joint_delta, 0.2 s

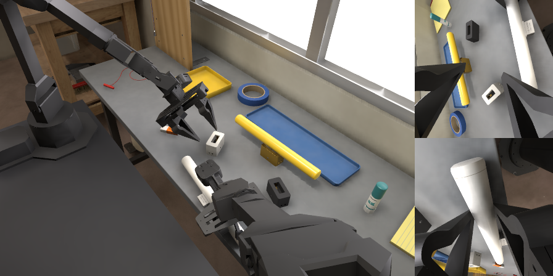R joints 64 30 101 -9 32 -14, 288 -41 18, 20 23 -95, -98 11 -18, 29. L joints 46 1 126 33 12 65, 351 140 144, 38 -55 -74, -61 45 -65, 56. Camera 0 -352 677, 43 60 -68, 80 -60 -1

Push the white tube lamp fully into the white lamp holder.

R500500499492500496490 L492505481491538472499
